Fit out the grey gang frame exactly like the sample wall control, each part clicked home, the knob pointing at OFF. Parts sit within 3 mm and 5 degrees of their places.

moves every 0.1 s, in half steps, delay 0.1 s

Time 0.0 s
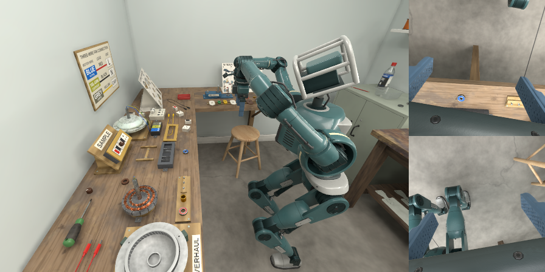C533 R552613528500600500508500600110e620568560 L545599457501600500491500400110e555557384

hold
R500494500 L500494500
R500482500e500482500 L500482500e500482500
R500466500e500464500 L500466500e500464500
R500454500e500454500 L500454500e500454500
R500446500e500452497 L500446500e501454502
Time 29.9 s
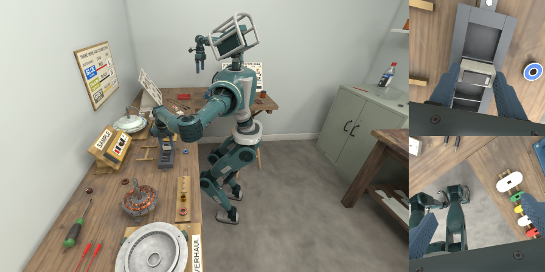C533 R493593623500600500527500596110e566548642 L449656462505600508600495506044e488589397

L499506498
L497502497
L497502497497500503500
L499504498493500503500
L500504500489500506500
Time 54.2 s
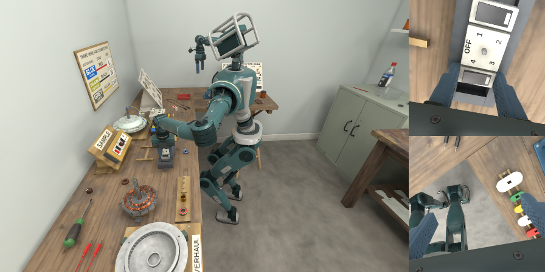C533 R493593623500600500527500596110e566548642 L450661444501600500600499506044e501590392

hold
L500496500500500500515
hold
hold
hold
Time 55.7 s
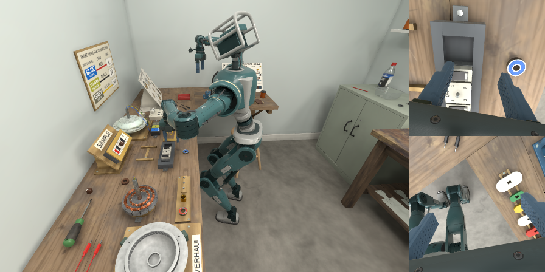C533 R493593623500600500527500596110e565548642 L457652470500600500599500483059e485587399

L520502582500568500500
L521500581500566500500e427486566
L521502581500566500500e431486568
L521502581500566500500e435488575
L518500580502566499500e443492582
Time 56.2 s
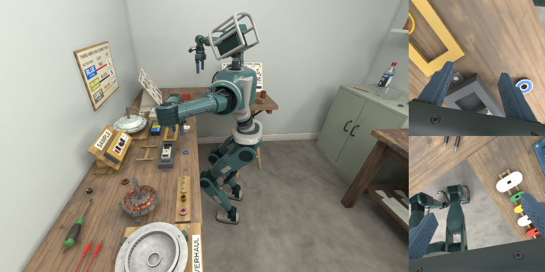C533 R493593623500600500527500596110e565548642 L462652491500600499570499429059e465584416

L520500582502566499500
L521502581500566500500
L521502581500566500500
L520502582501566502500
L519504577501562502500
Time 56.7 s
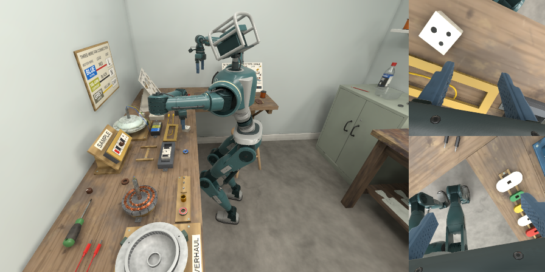C533 R493593623500600500527500596110e565548642 L467653513501600499516499401059e451583439

L518506573500560500500
L514512553500548500500e488502558
L508518532502536499500e496504539
L503514513502518499500
L501506504
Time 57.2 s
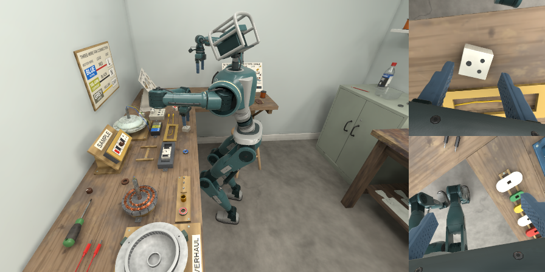C533 R493593623500600500527500596110e565548642 L471655527500600499474499404059e446583458

L500500500501500502500
L500500500
hold
hold
L497522500
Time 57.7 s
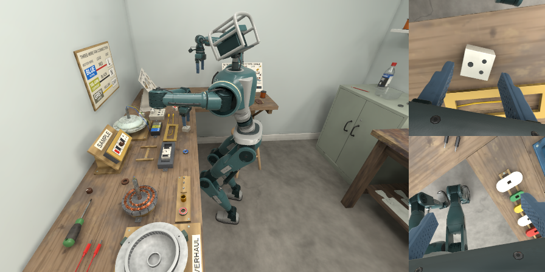C533 R493593623500600500527500596110e565548642 L471656527500600500471500404059e446584459

L497542500
L497546500499502498500
L497534500
L500520500500500500500
hold
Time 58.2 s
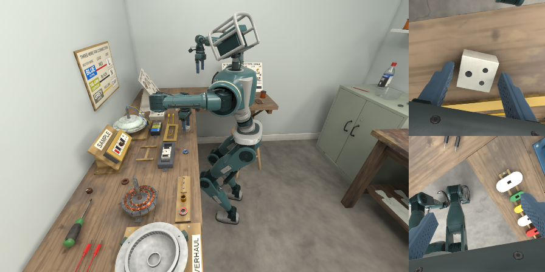C533 R493593623500600500527500596110e566548642 L470665527501600499471499404059e446589459

hold
L500500500500500500474
hold
hold
hold
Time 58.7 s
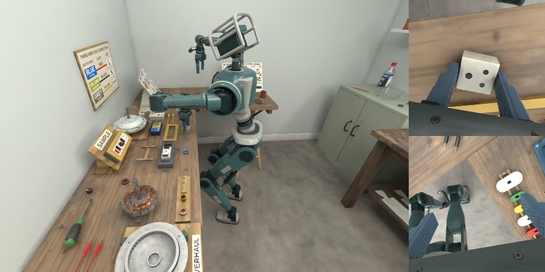C533 R493593623500600500527500596110e565548642 L471665527500600499471500404045e446589460

hold
hold
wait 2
L499478498
L499454496
L493432485500496500500
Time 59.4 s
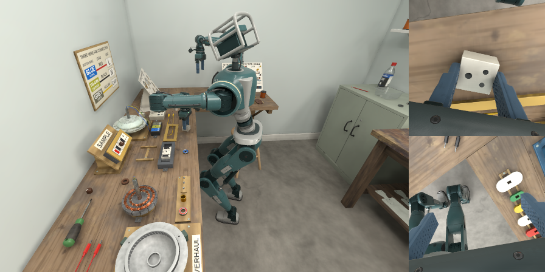C533 R493593623500600500527500596110e566548642 L470662527500600500471500404044e446588459

L488426469500488500500
L482442455500468500500
L480466447500446500500
L478484444499436498500e518490437
L476492442499434498500e521492434
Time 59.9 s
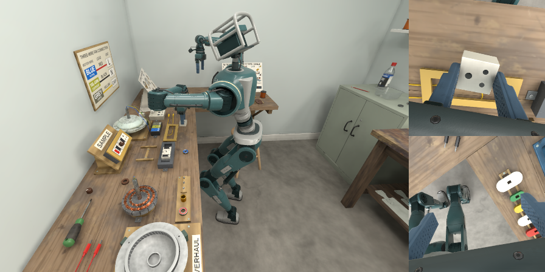C533 R493593623500600499527501596110e565548642 L466648517500600500500500400044e449581447

L476498442500434500500e525494436
L477500439500434500500e530500435
L477500439500434500500
L477500439498434501500
L478500441497436500500
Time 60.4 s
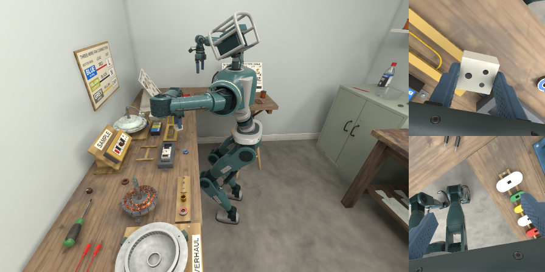C533 R493593623500600499527501596110e566548642 L460648501501600500557500418044e456580429

L476500442499434498500
L475500440500434500500
L477500439500434500500
L478500441500434500500
L477502439497436500500
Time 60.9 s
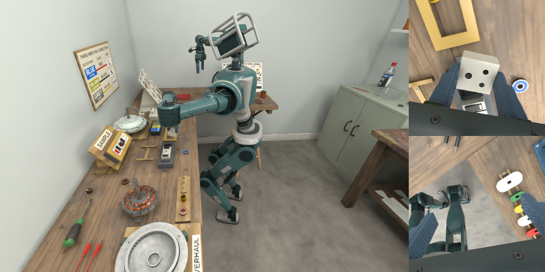C533 R493593623500600499527501596110e566548642 L455648487501600500592499460044e467583413

L477508439497442500500
L479514445500452500500
L484520461500472500500
L490524478
L495516491
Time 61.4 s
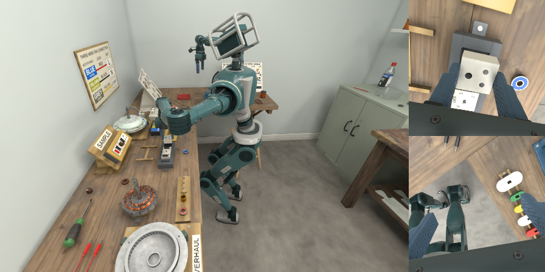C533 R493593623500600500527500596110e566548642 L449651472502600500600498506044e477586404

L499506496
hold
hold
hold
L497512500496500495500e488494510
L496524498492498491500e477494519
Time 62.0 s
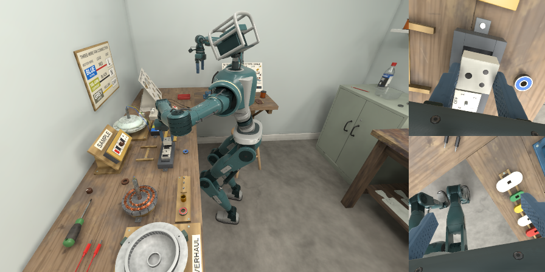C533 R493593623500600500527500596110e565548642 L449653471502600500600498506044e478586403

L496524498492498491500
L499516498496500495500
L500512500
L498508501
L497504503
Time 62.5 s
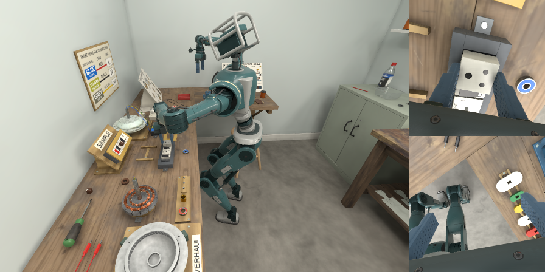C533 R493593623500600500527500596110e565548642 L448658471507600495600493506044e474586407

L497502503501500502500
L498502501502500506500
L498504501505500509500
L498506501506500508500
L500508500505500506500
